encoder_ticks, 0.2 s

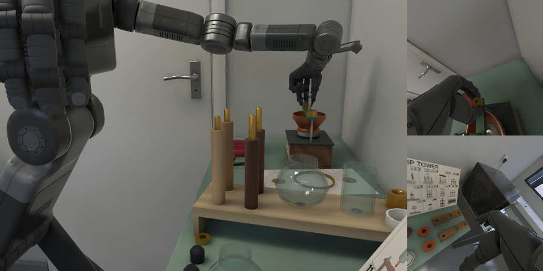R joints 116 102 -96 132 -119 105 -100, 289 -500 348, 0 0 -100, 50 -86 0, 96, tips 15 -12 123, 21 106 124, 4 106 125, -13 107 122, -28 104 102. L joints 74 15 -64 33 31 -112 120, 588 340 185, -3 4 -100, 37 -93 -5, 18, tips 15 -30 124, 24 -63 126, 6 -62 125, -10 -40 66, -21 -39 59. Torso joints 372. Base. Camera 440 -759 377, -15 95 -26, 99 15 -3
3367,3213,953,3545,688,3238,907,96,15,-12,123,21,106,124,4,106,125,-13,107,122,-28,104,102,2892,2221,1317,2426,2400,778,3415,18,15,-30,124,24,-63,126,6,-62,125,-10,-40,66,-21,-39,59,372,0,0,2048

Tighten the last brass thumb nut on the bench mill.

3367,3213,952,3546,687,3238,908,96,15,-12,123,21,106,124,4,106,125,-13,107,122,-28,104,102,2860,2305,1289,2614,2407,793,3347,1,17,-52,117,22,-51,122,6,-53,121,-10,-40,63,-20,-39,56,373,0,0,2048
